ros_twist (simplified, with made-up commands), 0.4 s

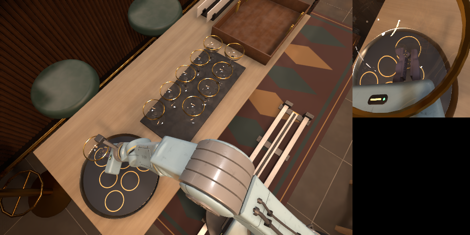R 707 173 80, 72 44 -54, 52 -85 -1, 8. Base. Camera 393 73 731, 28 -25 -93, -76 -65 -5

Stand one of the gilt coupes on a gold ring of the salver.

twist: {linear: {x: 0.051, y: 0.052, z: -0.033}, angular: {x: 0.00, y: 0.00, z: -0.01}}
gripper: {position: 0.000}
cmd_vel: {linear: {x: 0.000, y: 0.000}, angular: {z: 0.000}}
